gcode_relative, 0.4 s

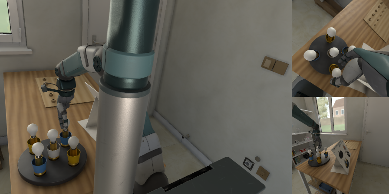R 557 73 230, -60 7 -80, 79 -9 -60, 57, tips 15 11 125, 21 82 125, 4 83 125. Base. Camera -235 280 796, 71 -55 -44, -55 -82 14

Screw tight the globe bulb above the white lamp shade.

G91 G1 X9.7 Y10.2 Z3.6 A0.0 B0.1 C47.7 S57.1
